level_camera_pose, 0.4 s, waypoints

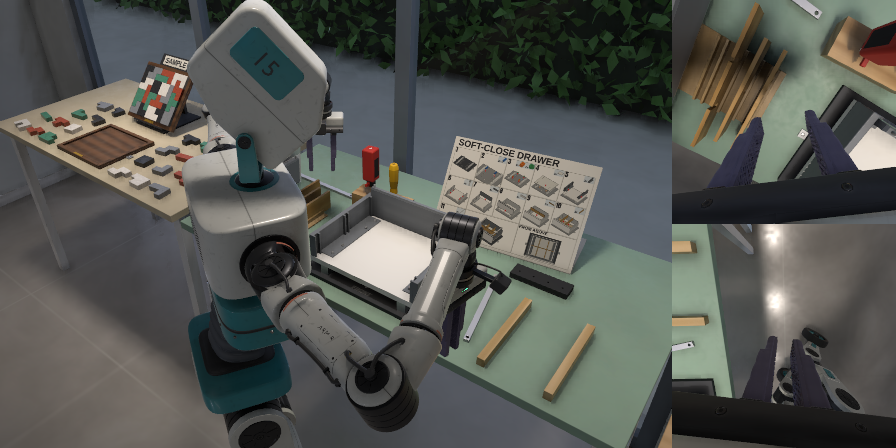R 182 813 791, -1 100 0, -76 0 -65, 18. L -72 833 1557, -2 100 0, 100 2 -1, 54. Base. Camera 1027, -2 56 83, 100 4 0
R545703448499600500424500435018 L482708639498600500600502499054 B500500500

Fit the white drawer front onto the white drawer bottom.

L450709657496600502590504457054
